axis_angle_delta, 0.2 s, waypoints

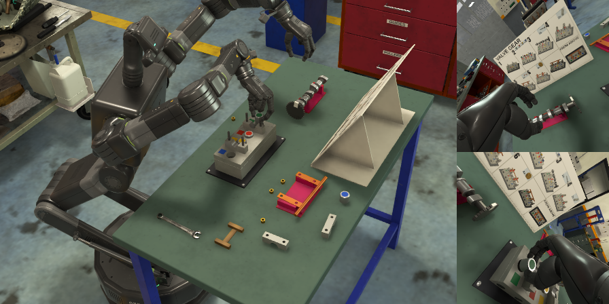R 471 63 960, -9 -27 -96, 96 -28 -1, 22, tips 15 28 124, 24 65 125, 6 64 125, -10 42 56, -22 42 51. L 568 284 1062, 0 0 -100, -97 24 0, 35, tips 14 -22 124, 24 -71 125, 7 -72 125, -10 -40 66, -21 -39 60. Camera 797 -1372 2119, -22 71 -67, 97 23 -7

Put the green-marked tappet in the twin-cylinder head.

right position: -0.1 0.0 -0.3; gripper: 0.7; thumb: 0.1 1.1 -0.3; index: -0.1 -0.6 -0.2; middle: 0.0 -0.6 -0.2; ring: 0.0 0.0 0.0; little: 0.0 0.0 0.0
left position: 0.0 0.0 0.0; gripper: 3.5; thumb: 0.0 0.0 0.0; index: 0.0 0.1 0.0; ring: 0.0 0.0 0.0; little: 0.0 0.0 0.0
